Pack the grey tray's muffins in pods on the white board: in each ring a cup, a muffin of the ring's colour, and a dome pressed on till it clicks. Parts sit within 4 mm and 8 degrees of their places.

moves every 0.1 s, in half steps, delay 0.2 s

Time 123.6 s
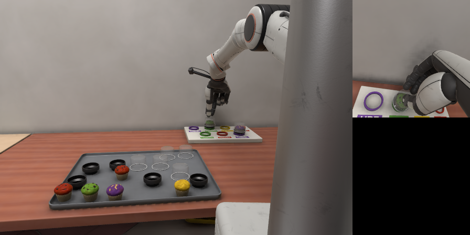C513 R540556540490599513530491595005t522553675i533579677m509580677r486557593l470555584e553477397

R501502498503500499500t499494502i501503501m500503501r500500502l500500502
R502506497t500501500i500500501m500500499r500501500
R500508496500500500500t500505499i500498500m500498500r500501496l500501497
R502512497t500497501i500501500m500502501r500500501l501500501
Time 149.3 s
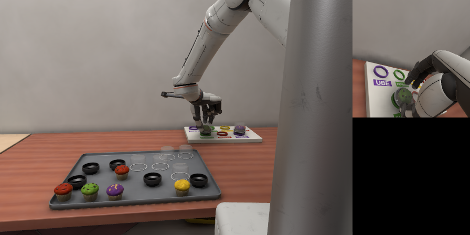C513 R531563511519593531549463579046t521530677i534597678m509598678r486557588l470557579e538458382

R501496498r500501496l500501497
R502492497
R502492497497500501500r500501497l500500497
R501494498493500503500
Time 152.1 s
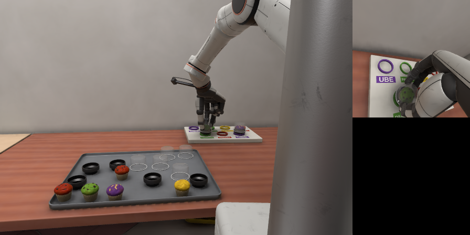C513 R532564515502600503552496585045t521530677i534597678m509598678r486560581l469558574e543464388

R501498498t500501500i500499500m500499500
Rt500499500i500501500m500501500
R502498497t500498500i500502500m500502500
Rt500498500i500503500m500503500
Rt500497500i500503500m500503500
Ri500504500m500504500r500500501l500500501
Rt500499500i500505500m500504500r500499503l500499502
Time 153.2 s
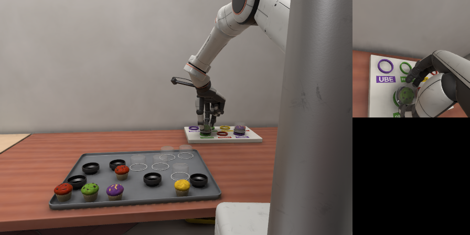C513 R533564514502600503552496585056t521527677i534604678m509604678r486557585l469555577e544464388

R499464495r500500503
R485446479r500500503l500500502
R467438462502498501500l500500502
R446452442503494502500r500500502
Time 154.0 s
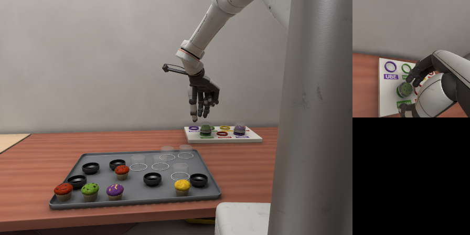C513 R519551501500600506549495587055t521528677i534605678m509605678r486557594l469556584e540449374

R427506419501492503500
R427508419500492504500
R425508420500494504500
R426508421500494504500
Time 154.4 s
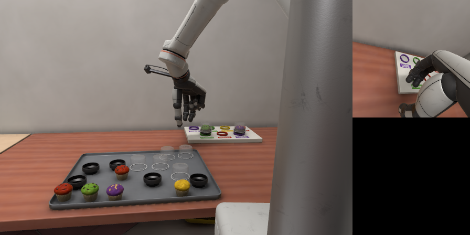C513 R502553483498600508544494590055t521528677i534605678m509605678r486557594l469556584e536443364

R426506421500492504500
R425506420500492504500
R426506421501494503500
R427508419501494503500
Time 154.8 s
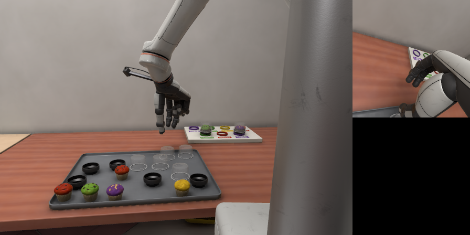C513 R485554466495599509540494592055t521528677i534605678m509605678r486557594l469556584e533439355

R426508421500492504500
R426510421500492504500
R426512421500494504500
R430516426500494504500
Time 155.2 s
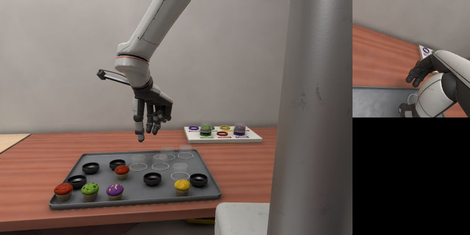C513 R469557448492599510535493593055t521528677i534605678m509605678r486557594l469556584e528438348

R440520433501494503500
R458524454501494503500
R476524474
R493514491
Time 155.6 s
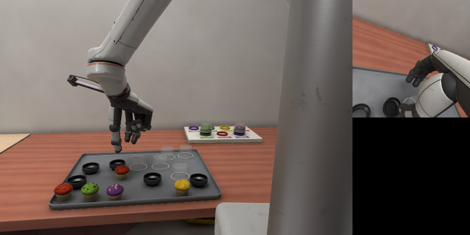C513 R454561433490599511531492595055t521528677i534605678m509605678r486557594l469556584e522439344

R499502497
hold
hold
R500512500
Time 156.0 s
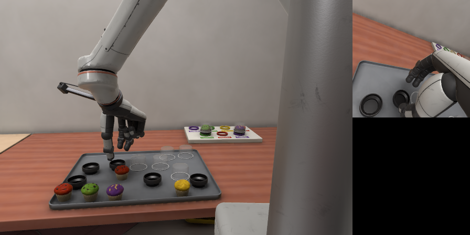C513 R452563431489599511531493595055t521528677i534605678m509605678r486557594l469556584e521440344

R500526500
R501538498
R503540499
R503536499
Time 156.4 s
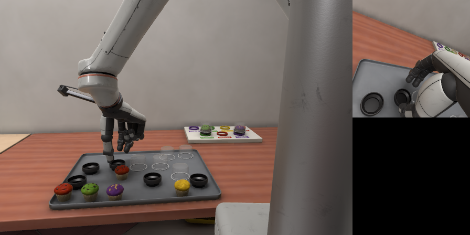C513 R451567431489599511530493595055t521528677i534605678m509605678r486557594l469556584e519442346

R501522498
hold
hold
R503498499
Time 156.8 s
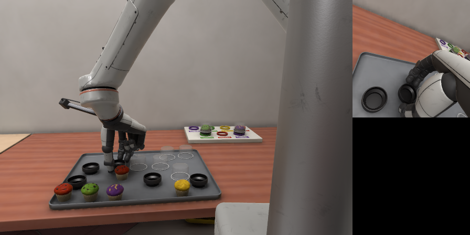C513 R451575431489599511530493595055t521528677i534605678m509605678r486557594l469556584e516444348

hold
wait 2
Rt500506500i500494500m500495500
hold
Ri500494500
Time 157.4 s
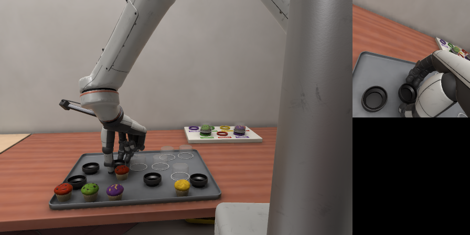C513 R452575431489599511530493595053t521529677i534604678m509604678r486557594l469556584e517444348

Rt500500499i500499500m500495500
hold
Rm500495500
Rt500505499i500496499m500500499r500500499
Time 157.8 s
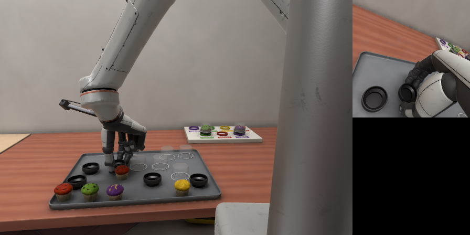C513 R452574431489599511530493595047t521531676i534600678m509598678r486557594l469556584e517444348

Rt500509499i500495499m500500499r500500496l501500497
R501488498l501501496
R501474498m500499500r500500496
R503450499t501506499i499496499r500500496l501501496
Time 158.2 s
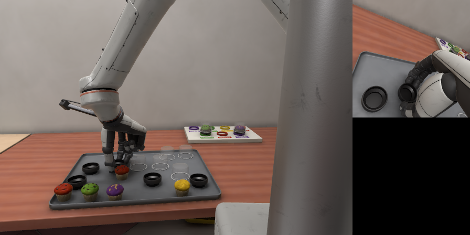C513 R451574431489599511531493595044t521533676i534599678m509598677r486557591l470556582e517444348

R507422504r500500496
R522416522r500501496l500501497
R545430550r500501496l500501497
R562456572
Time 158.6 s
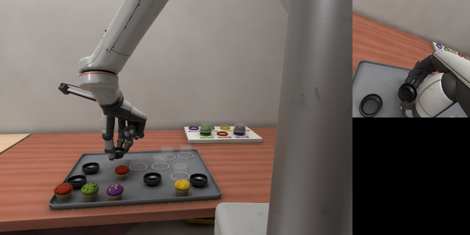C513 R453559433489599511530493595044t521533676i534599678m509598678r486557586l470557578e524438344

R568476581r499501497l500501497
R572490583
R573494584500500500500
R573496581m500498499r500502499
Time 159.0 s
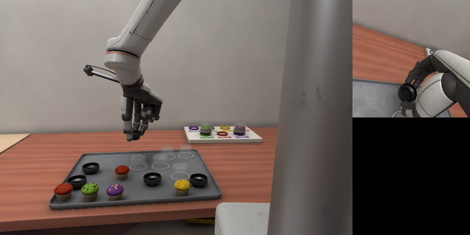C513 R467553450489599510530494595044t521533676i534599678m509598678r486558582l469559574e531437349

R572496583
R573498584
R572496583
R573496584
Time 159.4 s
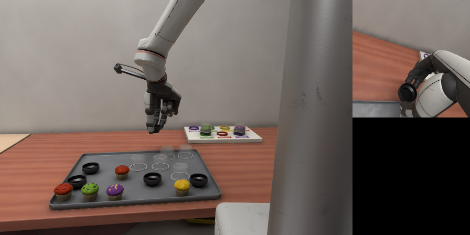C513 R483553469489599509530494595044t521533676i534599678m509598677r486560582l469559574e535439356

R573496584
R573498581
R573496584
R573496584502502501500t502506500
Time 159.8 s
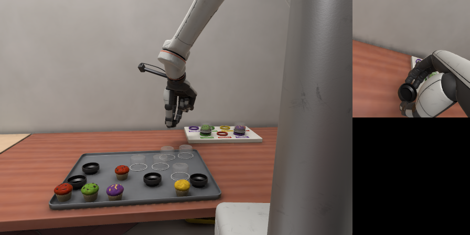C513 R499552488489599509530494595044t521533676i534599678m509598677r486560582l469559574e540443366

R573496584
R572496583
R571496584
R572498585
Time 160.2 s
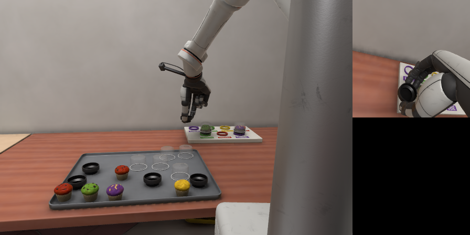C513 R514552506489599509530495595044t522533677i534599678m509598677r486560582l469559574e544450376

R572498583
R572502583
R572510583
R564528576
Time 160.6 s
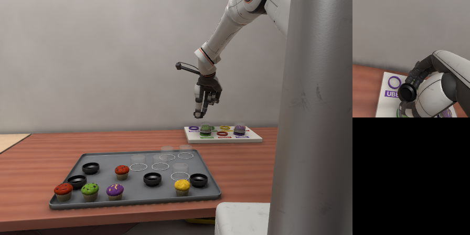C513 R530552525489599509530495595044t522533677i534599678m509598677r486560582l469559574e550463388

R552550561
R533558538
R514550515
R501530503
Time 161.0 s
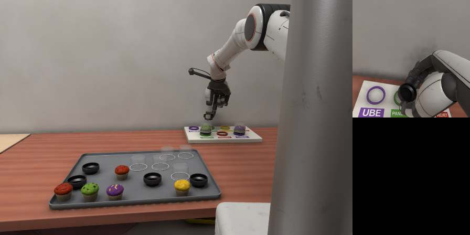C513 R541561539489599509530495595044t522533677i534599678m509598677r486560582l469559574e554481399

hold
R499502497502500501500
R499498497t500506498m500499500
hold
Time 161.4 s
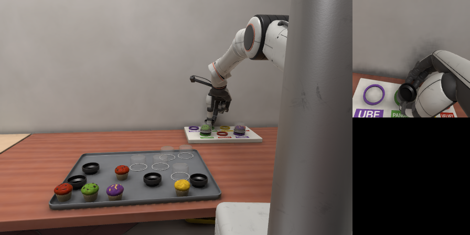C513 R542565540489599510530494595044t522533677i534599678m509598677r486560582l469559574e554482399

R499504497
R501516498
R501522498
R501520498
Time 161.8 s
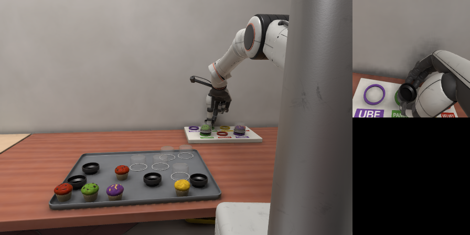C513 R541568540488599510530494595044t521533676i534599678m509598677r486560582l469559574e554483399

R501512498
hold
R501498498
hold
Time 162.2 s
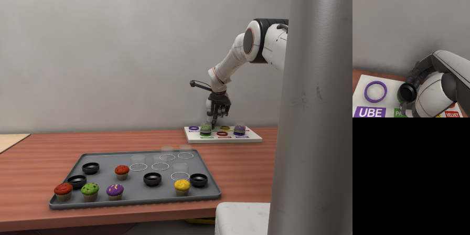C513 R541570540488599510530494595044t521533676i534599678m509598677r486560582l469559574e554484400

hold
Rt500503500i500498500m500499500
Rt501500500i500499500m500499500
Rt500499500i500501500m500501500
Rt500498500i500502500m500502500
Rt500498500i500503500m500503500
Rt500497500i500503500m500504500
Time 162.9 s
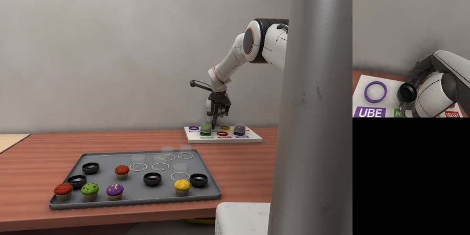C513 R541570540488599510530494595047t521531676i534601678m509599677r486560582l469559574e554484400

Rt500498500i500503500m500504500r500499502l500499502
Rr500500505l500498505
Rm500502500r500499506l500499505
Rr500500505l500500504
R501488498r500500504l500500502
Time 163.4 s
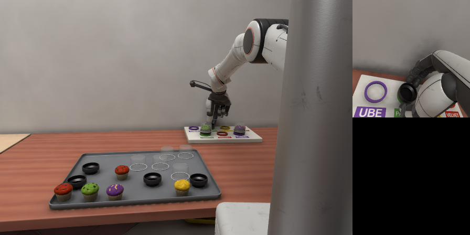C513 R541570540488599510530494595053t521529676i534604678m509604678r486559586l469557578e554484400

R501472498r500500503l500500502
R500448493500498500500r500500503l500500502
R496424484499496497500l501500502
R489418461497488493500r500499502
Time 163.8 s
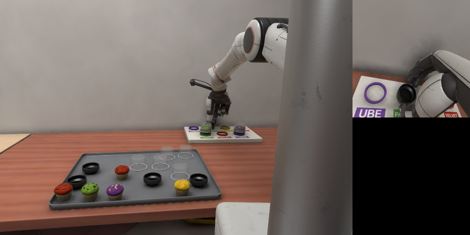C513 R541566540488599510530494595054t521529676i534604678m509604678r486559590l469557581e554481399

R475436429495478490500l501499501
R468466406494472487500r500499502l500499501
R465492402494470487500r500499502l500499501
R471510420493476489500l501499501
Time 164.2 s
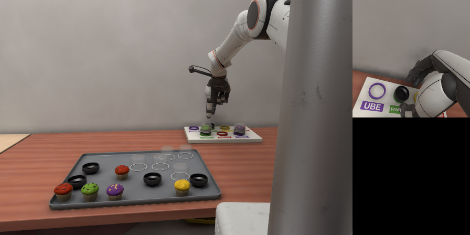C513 R538552529493599508519494598054t521529676i534604678m509604678r486558592l469557582e553463389

R485522451495486492500l501499501
R494522475495492497500l501499501
hold
hold
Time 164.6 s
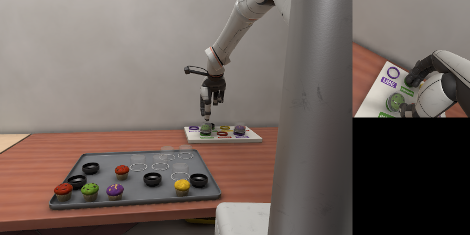C513 R533554514500600505503495600054t521529676i534604678m509604678r486557594l470556584e552455382

R502498497500500500500
hold
hold
R501510498
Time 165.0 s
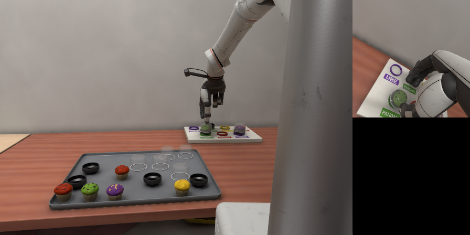C513 R533555514500600504503496600054t521529676i534604678m509604678r486557594l470555584e552455383

R502522497
R502532497
R501532498
R501530498
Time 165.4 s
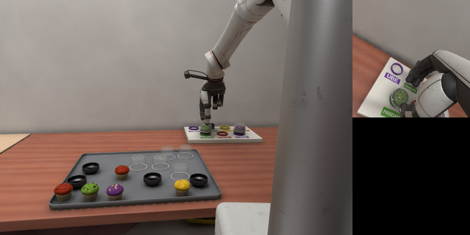C513 R533559514500600504503496600054t521529676i534604678m509604678r486557594l470555584e552456384

R502520497
R502506497
hold
R501498498
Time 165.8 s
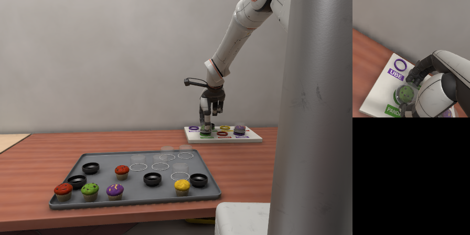C513 R533565514500600504503496600054t521529676i534604678m509604678r486557594l470555584e552458385

hold
Rt500502500i500496499m500498500
Rt500504500i500494499m500496500
Ri500495500m500496500
Rt500504500i500497500m500496500
Rt500499500i499502500m500496500
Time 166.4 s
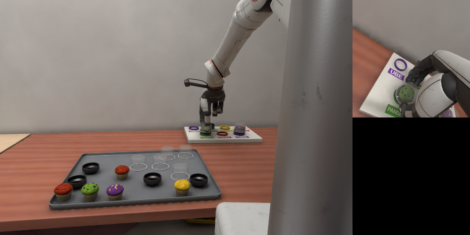C513 R533565514500600504503496600049t521531676i534600677m509601678r486557594l470555584e552458385

Rt500498500m500496500
Rt500502500i499499500m500501500
Rt500506499i500496500m500499499r500500497l500501498
R501496498t500508499i500495500r500500496l501500496
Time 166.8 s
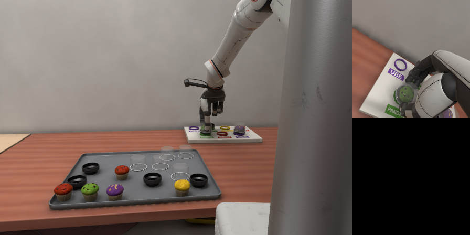C513 R533565514500600504503496600049t521530676i533602678m509598678r486557594l470555584e552458385

R501490498t500506499m500497499r500500496l501501496
R501484498r500500496l501501496
R501482498r500500496l501501496
R501482498r500500496l500501497
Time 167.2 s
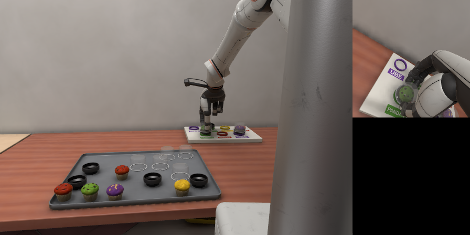C513 R533564514500600504503496600046t521532676i534600678m509599677r486557590l470556580e552458385

Rr500501496l500501497
Rt501506499r499501496l500501497
hold
Rr499501497l500501498
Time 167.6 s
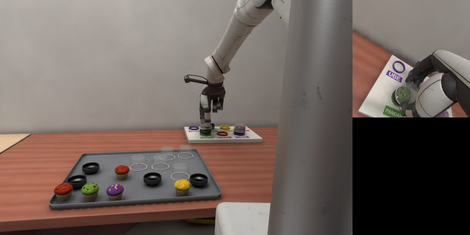C513 R533561514500600504503496600046t521532676i534600678m509599677r486557585l470557576e552457384

hold
R503504499
R504512498r500502499
R502516497
R501512498
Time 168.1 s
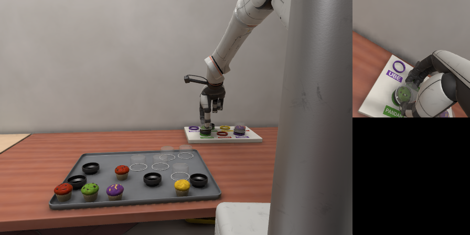C513 R533562514500600504503496600046t521532676i534600678m509599677r486558582l469559574e552457385

R501506498
hold
hold
Rt501503500i500498500m500499500
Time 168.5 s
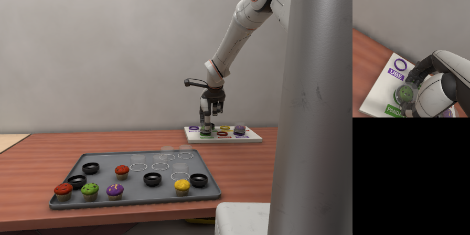C513 R533565514500600504503496600046t521532676i534600678m509599677r486560581l469559574e552458385

Rt500499500i500499500m500499500
Ri500501500m500501500
Rt500498500i500502500m500502500
Rt500498500i500503500m500503500
hold
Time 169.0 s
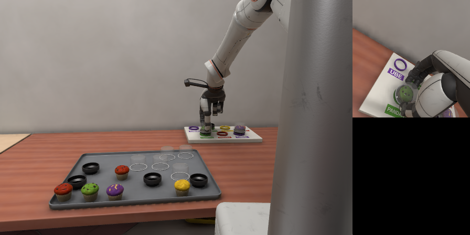C513 R533565514500600504503496600049t521530676i534602678m509600678r486560581l469559574e552458385

Rt500499500i500502500m500502500r500499503l500499502
Rm500502500l501497504
R501486498r500498509l501496505
R501468498l501498507
R500454500i500499499r500499506
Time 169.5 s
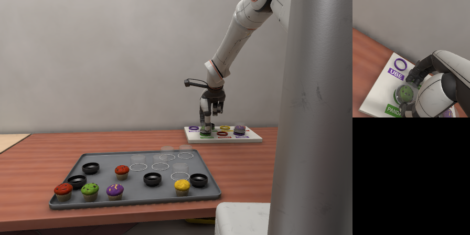C513 R533564514500600504503496600053t521529676i534604678m509603678r486558586l470556577e552458385

R498454499r500500503l500501504
R499466497r500500503
R501482498l500500502
R501494498
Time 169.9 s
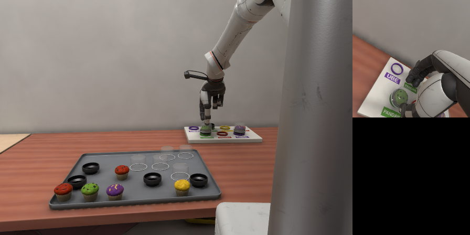C513 R533556514500600504503496600053t521529676i534603678m509603678r486558592l469556583e552455382

hold
hold
Rt500505500i500496500m500495500l501500500
Rt500511500i500490500m500489500
Rt500511500i500490500m500489500
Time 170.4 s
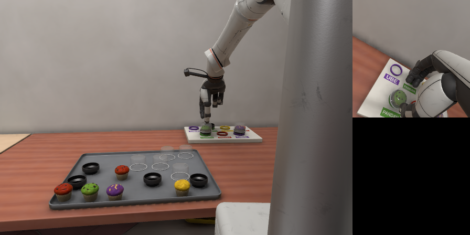C513 R533555514500600504503496600051t521530676i534603678m509603678r486558594l469555584e552455382

Rt500511500i500489500m500488500
Rt500510500i500489500m500488500
Rt500510500i500489500m500490500
Rt500508500i500496500m500495500
